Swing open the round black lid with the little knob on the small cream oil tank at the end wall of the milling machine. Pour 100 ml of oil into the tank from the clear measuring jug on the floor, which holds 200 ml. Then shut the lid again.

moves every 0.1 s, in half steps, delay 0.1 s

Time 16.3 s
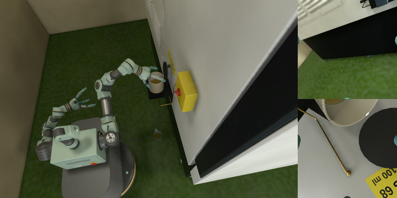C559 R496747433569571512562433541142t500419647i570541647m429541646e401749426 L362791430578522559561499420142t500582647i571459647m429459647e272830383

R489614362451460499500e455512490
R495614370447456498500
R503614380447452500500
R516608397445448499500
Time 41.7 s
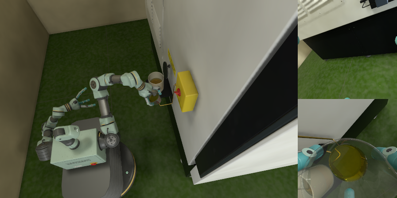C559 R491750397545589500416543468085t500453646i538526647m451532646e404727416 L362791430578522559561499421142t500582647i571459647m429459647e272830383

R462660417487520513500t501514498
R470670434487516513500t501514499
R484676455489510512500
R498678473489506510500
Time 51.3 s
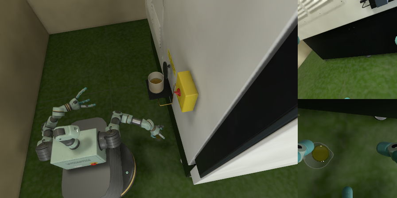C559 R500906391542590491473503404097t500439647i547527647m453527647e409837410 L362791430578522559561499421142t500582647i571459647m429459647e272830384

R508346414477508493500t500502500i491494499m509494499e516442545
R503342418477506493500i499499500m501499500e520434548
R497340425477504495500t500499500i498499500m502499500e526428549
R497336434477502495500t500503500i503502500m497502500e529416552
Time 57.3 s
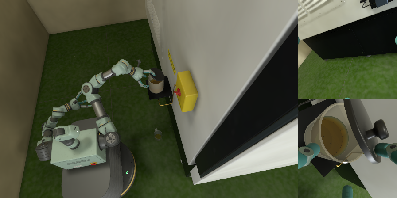C559 R481759446566574513553466422088t500448647i545526646m455526647e382744417 L362791430578522559561499421142t500582647i571459647m429459647e272830383

R481546494e483562512
R491530496e495548513
R497518497e500532510
R499510498e501520506
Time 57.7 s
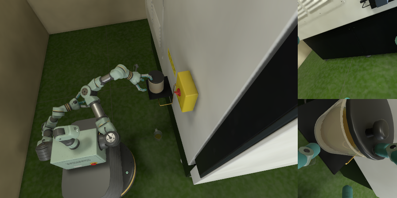C559 R477768445566574513553466422088t500448647i545526646m455526647e378754418 L362791430578522559561499421142t500582647i571459647m429459647e272830384

R500506498e501514504
R500504498e501512504
R500504498
hold
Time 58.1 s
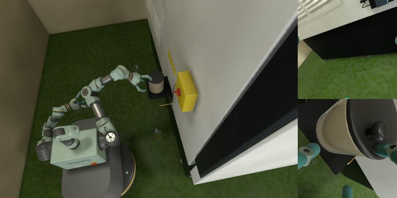C559 R476770445566574513553466422088t500448647i545526646m455526647e378756419 L362791430578522559561499421142t500582647i571459647m429459647e272830384

R500502498
hold
R500502498
R500502498
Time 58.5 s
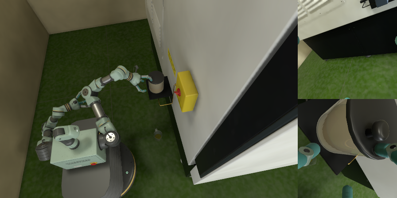C559 R476770445566574513553466422088t500448647i545526646m455526647e378757419 L362791430578522559561499421142t500582647i571459647m429459647e272830383

hold
R500502498
hold
R499502498
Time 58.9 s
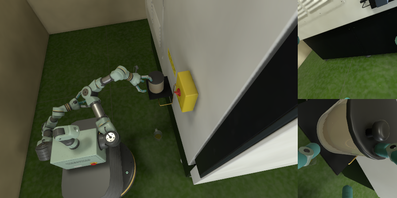C559 R476771445566574513553466422088t500448647i545526646m455526647e378757419 L362791430578522559561499421142t500582647i571459647m429459647e272830383

R500502498
R500502498
hold
Ri498499501
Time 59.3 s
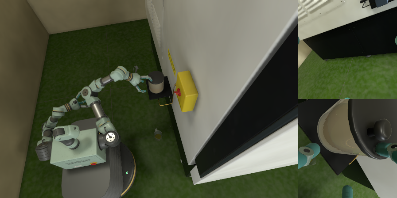C559 R476771445566574513553466422089t500448647i547527646m455526647e377758419 L362791430578522559561499421142t500582647i571459647m429459647e272830383

Ri497499501
Ri497498501
R500498498t500496500i501501501m495503500
R499488498t500487500i509506500m488507500e503504503
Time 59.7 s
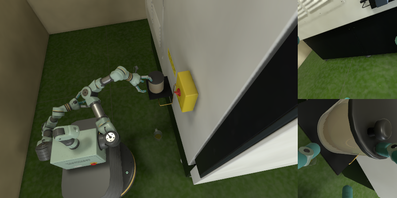C559 R476771445566574513553466422089t500448647i547527647m455526647e377758419 L362791430578522559561499421142t500582647i571459647m429459647e272830383

R492472498t500478500i519511500m482511500e504496501
R476446497t500484500i519511499m484509500e506494501
R455424498t500489500i511506499e500492498
R433410513t500495499i503501499e499496498
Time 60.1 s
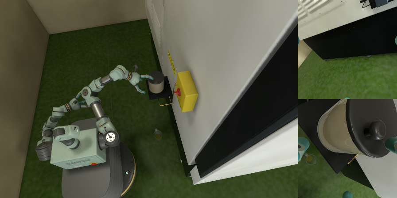C559 R475768445566574513553466422126t500429647i562536647m439535647e377757419 L362791430578522559561499421142t500582647i571459647m429459647e272830383

R418410536t500497500i499499500e500492498
R417424557t500499500e499488496
R425440565t500501500e503480497
R444460557
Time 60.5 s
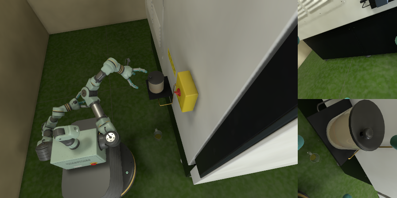C559 R462753450566574513553466422134t500424647i565537647m435537647e377756418 L362791430578522559561499421142t500582647i571459647m429459647e272830384

R461472542
R480484522
hold
R500496500
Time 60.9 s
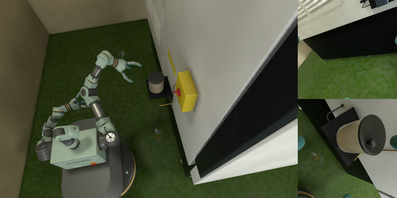C559 R454748458566574512553466422133t500425647i565537647m435537647e378753418 L362791430578522559561499421142t500582647i571459647m429459647e272830383

hold
hold
hold
hold
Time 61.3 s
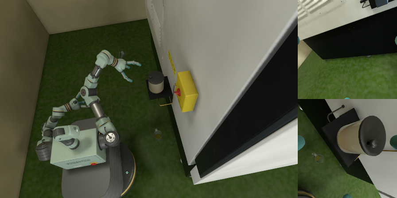C559 R454748458566574513553466422133t500425647i565537647m435537647e378752417 L362791430578522559561499421142t500582647i571459647m429459647e272830383

R502498499
hold
hold
hold
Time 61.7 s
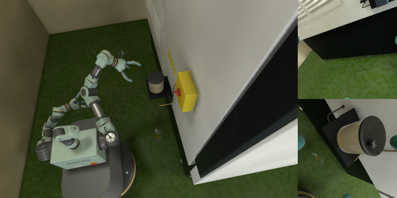C559 R454748459566574513553466422133t500425647i565537647m435537647e378752418 L362791430578522559561499421142t500582647i571459647m429459647e272830383

hold
hold
hold
hold
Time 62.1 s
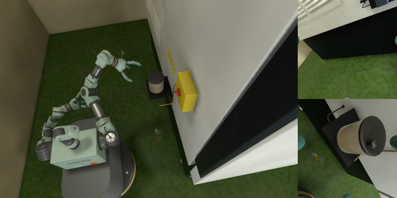C559 R454748459566574513553466422133t500425647i565537647m435537647e378752418 L362791430578522559561499421142t500582647i571459647m429459647e272830383

hold
hold
hold
hold
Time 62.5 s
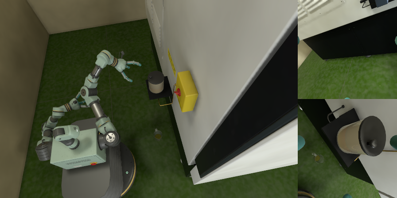C559 R454748459566574513553466422133t500425647i565537647m435537647e378753418 L362791430578522559561499421142t500582647i571459647m429459647e272830383

hold
hold
hold
hold
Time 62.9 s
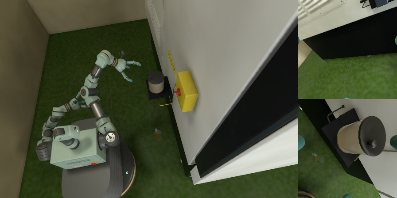C559 R454748459566574513553466422133t500425647i565537647m435537647e378753418 L362791430578522559561499421142t500582647i571459647m429459647e272830383

done
